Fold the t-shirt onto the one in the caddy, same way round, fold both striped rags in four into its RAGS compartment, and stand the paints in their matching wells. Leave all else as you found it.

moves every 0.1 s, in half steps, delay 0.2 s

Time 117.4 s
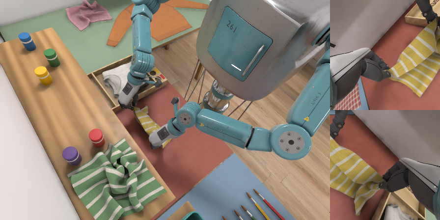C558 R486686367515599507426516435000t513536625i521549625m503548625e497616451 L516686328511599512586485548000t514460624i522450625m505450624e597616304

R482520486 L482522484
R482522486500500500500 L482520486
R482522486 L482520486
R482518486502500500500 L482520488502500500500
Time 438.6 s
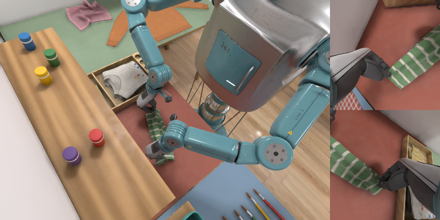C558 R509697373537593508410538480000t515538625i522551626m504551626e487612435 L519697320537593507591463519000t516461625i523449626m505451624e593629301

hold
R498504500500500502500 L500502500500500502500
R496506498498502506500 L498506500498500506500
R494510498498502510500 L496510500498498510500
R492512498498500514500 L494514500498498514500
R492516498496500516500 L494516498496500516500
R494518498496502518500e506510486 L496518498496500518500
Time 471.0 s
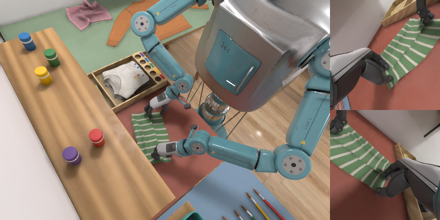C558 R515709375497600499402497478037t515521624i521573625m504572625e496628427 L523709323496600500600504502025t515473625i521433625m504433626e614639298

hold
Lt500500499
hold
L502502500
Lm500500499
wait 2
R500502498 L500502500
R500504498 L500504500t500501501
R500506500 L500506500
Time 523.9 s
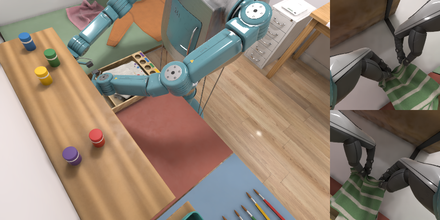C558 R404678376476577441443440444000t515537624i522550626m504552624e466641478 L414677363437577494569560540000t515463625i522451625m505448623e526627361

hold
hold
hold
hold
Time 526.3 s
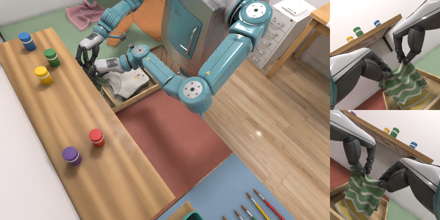C558 R440663403483583447437450440000t515537624i522550626m504552624e479653512 L450663389445584501577551538000t515462625i522451625m505448623e540622341

R544458511512504488500e482492482 L540458509506508484500
R538456505512504488500 L534456503506510484500
R536454499510504488500 L530454497506510486500
R536452495510506490500 L528452493506508486500e513450474
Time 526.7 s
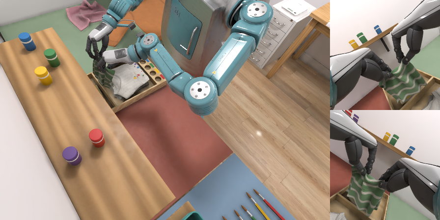C558 R451655407489589455432460438000t515537624i522551626m504552624e477652511 L460655394455589508584540536000t515462625i522451625m505448623e542616337

R536448493510506488500 L530448489504508486500
R534446489510506488500 L530446487504508486500
R534442487510506488500 L530442485506508486500
R534442483510506490500 L528440481506508486500
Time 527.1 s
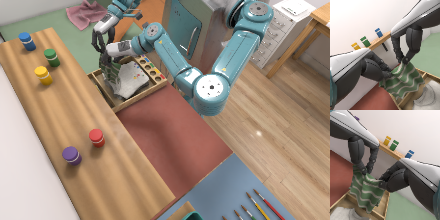C558 R459645407495592462427471438000t515538624i522551626m504552624e473651499 L467645393465593514590530531000t515462625i522451625m505448623e546606331

R532444481510506490500e476460416 L526442481504508486500
R526448481510506490500e467446433 L522448482504506488500
R520458484508504492500e465446453 L518460486504506490500
R514470488e471456471 L512470488502504494500
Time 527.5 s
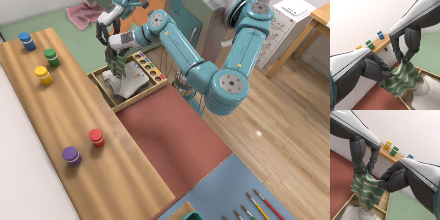C558 R466632404501595468422481440000t515538624i522551626m504552624e469645481 L473632389475595519594519527000t515462625i522451625m505448623e552596327

R506484494502500498500e484476486 L506484492
Re494490496 L502494498500500498500
hold
R500500500
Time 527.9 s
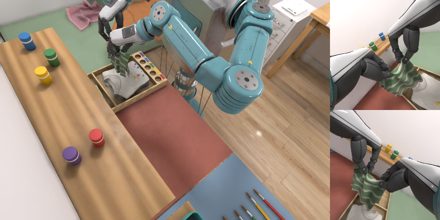C558 R470626401504596471420486441000t515538624i522551626m504552624e463636474 L476626387480596521596515524000t515462625i522451625m505448623e555591325

hold
hold
hold
hold
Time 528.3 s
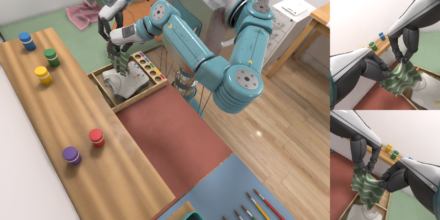C558 R469626401505596471420486441000t515538624i522551626m504552624e463636474 L477626387481596521596514524000t515462625i522451625m505448623e555590325

hold
hold
hold
hold
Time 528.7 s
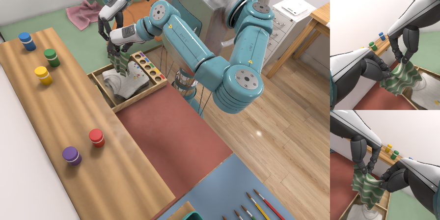C558 R470626401505596471420486441000t515538624i522551626m504552624e463636474 L477626387481596521596514524000t515462625i522451625m505448623e555590325

R500496498504502502500 L500500498504502502500
R502492496506502504500e484472490 L500500494508502504500
R506488490510500506500e462438493 L502500492514502506500
R504486490514502506500e450410495 L502500492518502510500
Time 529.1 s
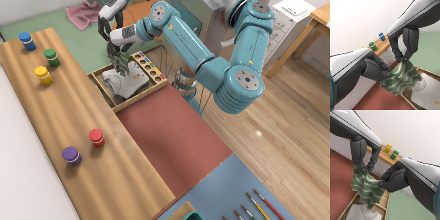C558 R470625401503596473420486441000t515538624i522551626m504552624e463635473 L476626387480595523596514524000t515462625i522451625m505448623e556591325

R504484492518504508500e456400489 L500502492522502512500
R504482490520504508500e468400483 L500500490524504512500
R506482488520504508500e478404476 L502500490524504512500
R506482488520502508500e487410474 L502502490522504512500
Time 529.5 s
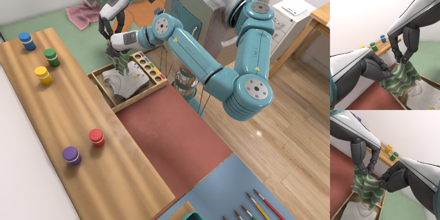C558 R470622400498599484420488441000t515538624i522551626m504552624e454619472 L476626386474589537595517524000t515462625i522451625m505448623e563595322

R506482490520502510500e497416472 L500502492522504512500
R506482490518504510500e503422474 L500500494524504512500
R506484490518504510500e509428474 L502502496524504512500
R506486490520502510500e513432474 L502502496524504512500
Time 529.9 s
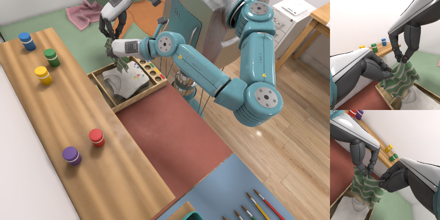C558 R471619398491600499419492442000t515538624i522551626m504552624e451599466 L476625384469579552595521525000t515462625i522451625m505448623e572599321

R506486490520502508500e517438474 L500502496524502510500
R506486490518504508500e520444476 L500502496524502510500
R508486492516504510500e523450474 L500502498524504512500
R508488492518504510500e527454471 L500502500524504512500
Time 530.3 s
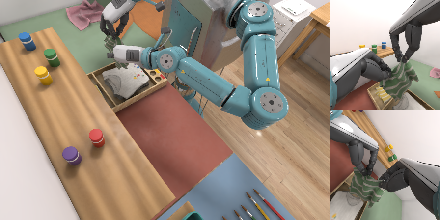C558 R472616396484598514418495443000t515538624i522551626m504552624e454584460 L476625384464566566593524527000t515462625i522451625m505448623e578603320

R508490490518502508500e530452475 L500502500524502512500
R508490490516502508500e530454477 L500502500524502512500
R508490492516504510500e531466473 L500502502524504510500
R506490492518504510500e535464473 L500502504524504510500
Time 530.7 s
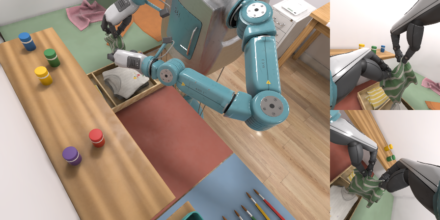C558 R473613395478594527417497444000t515538624i522551626m504552624e460574455 L476625384461550577592527529000t515462625i522451625m505448623e581607321

R506492492518502508500e536466475 L498502504524502512500
R506492492516502508500e536472475 L498502506524502512500
R506492492516502508500e536474477 L498502506522504510500
R506494492514504508500e532482479 L498502506520504508500
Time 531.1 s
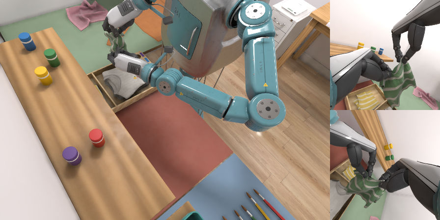C558 R475611393473588539416498446000t515538624i522551626m504552624e467566449 L476624385460532586590529532000t514462625i522451625m505448623e582611322

R506496494510502506500e524490484 L498500504516502506500
R504498498508502504500 L500502506512500506500
hold
L500500500
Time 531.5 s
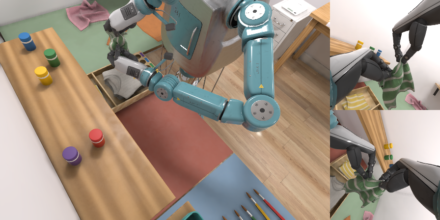C558 R476610392470582548415499448000t515538624i522551626m504552624e473562445 L476624387460518590590529534000t514462625i522451625m505448623e581614323

hold
hold
R500500498
hold
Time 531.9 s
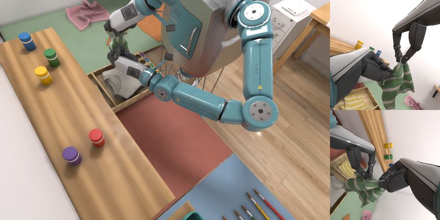C558 R476610393470582549415500448000t515538624i522551626m504552624e474562444 L476624387460516590589530534000t514462625i522451625m505448623e581616323

hold
hold
hold
hold
